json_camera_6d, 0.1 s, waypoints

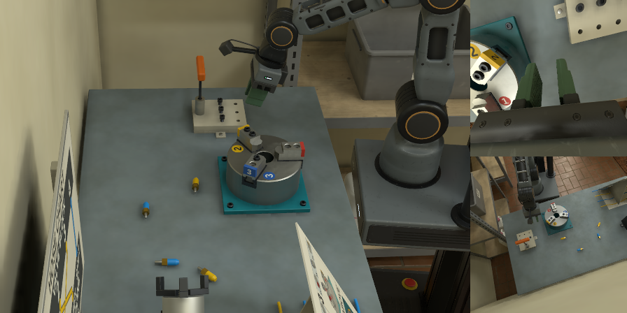R 44 -140 1804, -31 73 61, -2 -65 76, 23. Base. Camera 1162, 5 -78 -63
{"arm": {"position": [0.044, -0.140, 1.804], "rotation": [-0.950, -0.225, -0.217, -0.021, -0.648, 0.762], "gripper": 0.023}, "base": [0.000, 0.000, 0.000]}

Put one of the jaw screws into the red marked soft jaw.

{"arm": {"position": [0.019, -0.153, 1.854], "rotation": [-0.972, -0.141, -0.186, -0.049, -0.655, 0.754], "gripper": 0.023}, "base": [0.000, 0.000, 0.000]}
